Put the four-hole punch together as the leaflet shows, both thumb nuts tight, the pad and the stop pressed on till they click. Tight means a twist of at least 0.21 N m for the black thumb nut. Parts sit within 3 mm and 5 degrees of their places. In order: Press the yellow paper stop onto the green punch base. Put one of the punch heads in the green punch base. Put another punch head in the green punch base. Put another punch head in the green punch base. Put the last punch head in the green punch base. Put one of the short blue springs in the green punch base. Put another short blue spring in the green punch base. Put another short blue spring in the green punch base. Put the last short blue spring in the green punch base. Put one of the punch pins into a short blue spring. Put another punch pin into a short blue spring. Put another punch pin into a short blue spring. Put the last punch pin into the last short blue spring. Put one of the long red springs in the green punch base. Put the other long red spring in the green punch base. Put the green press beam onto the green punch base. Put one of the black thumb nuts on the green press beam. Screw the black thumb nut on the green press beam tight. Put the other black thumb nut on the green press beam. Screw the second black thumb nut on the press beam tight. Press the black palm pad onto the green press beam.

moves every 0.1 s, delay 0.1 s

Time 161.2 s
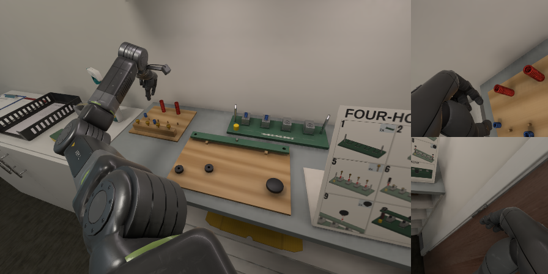C541 R612546186500600500589500546096t515488623i521606624m504606625r487607622l472604602e575547115 L430594430475597502489500401015t515474624i515431626m507456574r490460566l479461560e417574335 E562539

L476536506e498512494
L488533503
L498523501
L501512499
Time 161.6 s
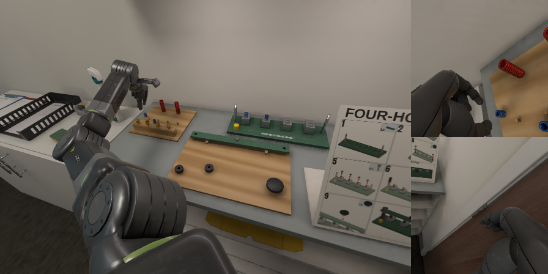C541 R612545186500600500589500546096t515488623i521606624m504606625r487607622l472604602e575547115 L421608432474597502491499400015t515474624i515431626m507456574r490460566l479461560e417577333 E562539

hold
hold
hold
hold
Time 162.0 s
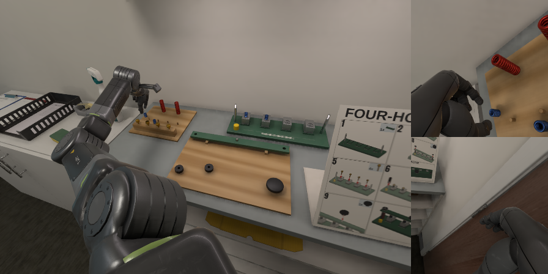C541 R612546186500600500589500546096t515488623i521606624m504606625r487607622l472604602e575547115 L420610432474597502491500400015t515474624i515431626m507456574r490460566l479461560e416578332 E562539

hold
L503498500
hold
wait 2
L501505500
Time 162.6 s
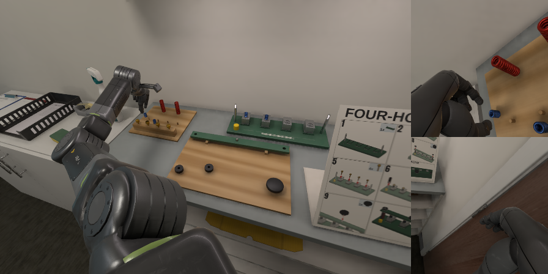C541 R612546186500600500589500546096t515488623i521606624m504606625r487607622l472604602e575547115 L421610432474597502491500400015t515474624i515431626m507456574r490460566l479461560e416578333 E562539

L501511500
L501514500500499500500
L501512500t500497500i499504500
L501507500t500492500i500506500
